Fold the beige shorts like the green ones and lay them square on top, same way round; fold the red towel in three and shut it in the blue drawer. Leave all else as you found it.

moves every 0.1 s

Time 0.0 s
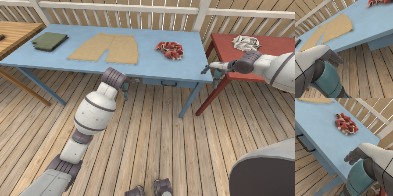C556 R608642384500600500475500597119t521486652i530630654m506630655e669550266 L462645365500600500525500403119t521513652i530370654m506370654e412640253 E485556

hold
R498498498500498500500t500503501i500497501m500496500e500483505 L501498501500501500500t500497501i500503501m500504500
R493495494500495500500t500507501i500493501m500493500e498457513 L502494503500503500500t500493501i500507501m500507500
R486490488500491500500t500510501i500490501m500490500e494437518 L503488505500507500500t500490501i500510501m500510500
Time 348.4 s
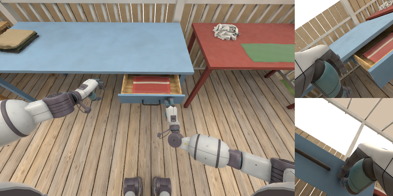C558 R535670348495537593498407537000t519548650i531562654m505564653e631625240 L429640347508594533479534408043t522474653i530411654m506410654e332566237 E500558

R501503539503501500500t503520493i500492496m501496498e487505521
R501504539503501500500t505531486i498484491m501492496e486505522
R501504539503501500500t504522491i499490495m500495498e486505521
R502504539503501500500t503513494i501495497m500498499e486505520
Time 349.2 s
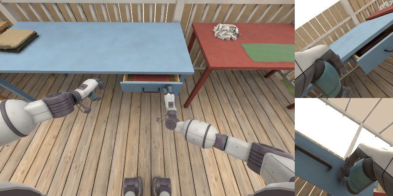C558 R535672375496529596498404529000t518550650i532560653m505564653e620628255 L429640347508594533479534408043t522474653i530411654m506410654e332566236 E500558

R502503538503501500500t500496501
R502502537502501500500m500503501
R502501534502501501500t503513495i500497498m501497499e485500521
R502501532502501501500t505527489i499488493m501493496
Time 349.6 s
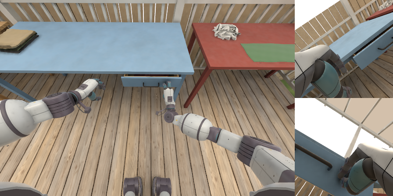C558 R536672387496525597499403525000t518551649i532560653m506564653e614629262 L429640347508594533479534408043t522474653i530411654m506410654e332566236 E500558

R502502529t505531486i498484491m501491496
R501503526501501500500t504521492i498490496m500495498
R501502523t503511495i500495498m500498499
R502501520501500500500t505505498i506499500m500499500
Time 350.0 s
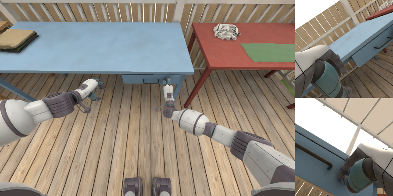C558 R536672395497523597499403523000t518555648i532558652m505564652e609630267 L429640347508594533479534408043t522474653i530411654m506410654e332566236 E500558

R501501516t502497501i501505502m500502502
R501501514t500492502i500509504m500504503
R501501511500501500500
Ri501507503m499504502
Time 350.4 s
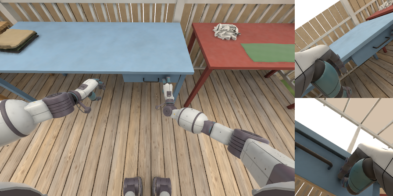C558 R536673398497522597499403522000t517549650i532561654m505565653e607630269 L429640347508594533479534408043t522474653i530411654m506410654e332566236 E500558

Rm500503502
R501499505500500500500t503513496i500497498m500498499
Rt505527490i499488494m501493497
R501500506t506531486i498484491m501491495
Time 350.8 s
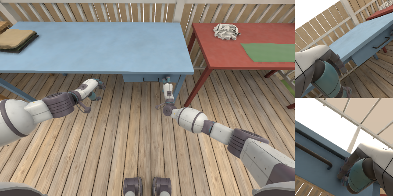C558 R536673398497522597499403522000t518555649i533558652m505563652e607630270 L429640347508594533479534408043t522474653i530411654m506410654e332566236 E500558

R500501506t504521491i498491495m501495498
R500501508t503511495i500496498m500498499
R501500510t503486503i506509504m500504503
R501501511t501488503m499503503
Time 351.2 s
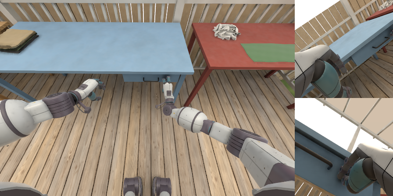C558 R536673400497522597499403522000t518552649i533559652m505564653e606630270 L429640347508594533479534408043t522474653i530411654m506410654e332566236 E500558

R501501511
R501500510t501492501
R501499508t501496501i501507503m500501502
R501499507i500506502
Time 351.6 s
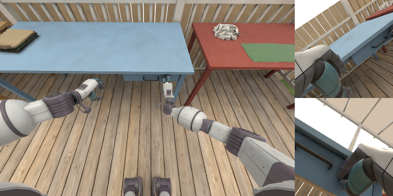C558 R536673401497522597499403522000t519542651i532561654m505564654e605630271 L429640347508594533479534408043t522474653i530411654m506410654e332566236 E500558

Rt501494501i500505502m500502501
Rt503509497i499497498m501497499
Rt504523492i499488494m501494497
Rt505533487i498482490m501491495
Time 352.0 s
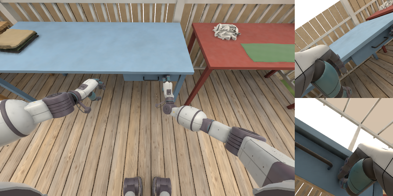C558 R536673402497522597499403522000t520548650i532557652m506560652e605630272 L429640347508594533479534408043t522474653i530411654m506410654e332566236 E500558

Rt504525489i498486492
Rt503516494i498491496m500497499
R501500504t503509497i502495498m500499501
R502499505t503502499i503499500m500502501
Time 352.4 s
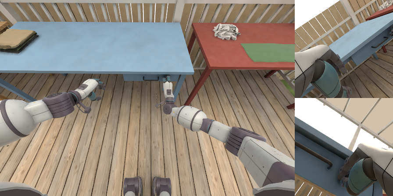C558 R536673402497522597499403522000t519549649i532557652m505559652e605630272 L429640347508594533479534408043t522474653i530411654m506410654e332566236 E500558

R500500506t501495501i500506502m500504502
R500500508t500492502i500509503m500505502
hold
R501499508t501495501
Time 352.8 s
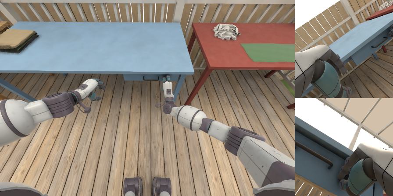C558 R536673403497523597499403523000t519541651i531558652m506560652e605630272 L429640347508594533479534408043t522474653i530411654m506410654e332566236 E500558

R501499507t502512497i500498500m500499500
Rt504526491i500490496m500495498
Rt505531487i499487493m501493496
Rt504524490i499491495m501496498
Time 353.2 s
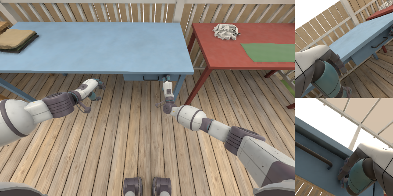C558 R536673403497522597499403522000t518548649i529556651m506558651e605630272 L429640347508594533479534408043t522474653i530411654m506410654e332566236 E500558

R500501505t504518492i500494497m500498499
R502500500t504506497i503506501m499507501
R501500493t500485502i499526505m499518503
R501500484499500500500t499471504i500539507m498530504
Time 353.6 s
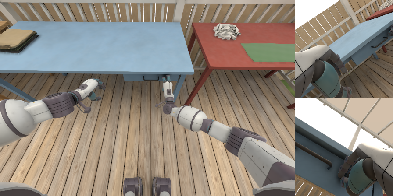C558 R536673401497523597499403523005t520544649i533570654m505569653e605630271 L429640347508594533479534408043t522474653i530411654m506410654e332566236 E500558

R500499476t500473504i499529503m500524502
R500499468498500500500i499516500m500517501e518498483
R501499463498500500500t501496500i498504498
R502498460495499499500i498501499m501503500
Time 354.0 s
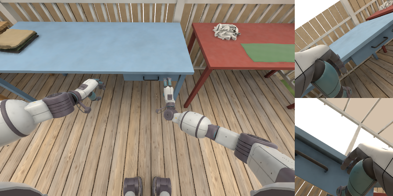C558 R537673387497526597499403526049t520523652i532593655m505591655e612629264 L429640347508594533479534408043t522474653i530411654m506410654e332566236 E500558

R503497459493498499500t501501501
R506492459491497499500i499499500
R509490459490497500500e537482475
R511487459490497500500t501501500e539478476
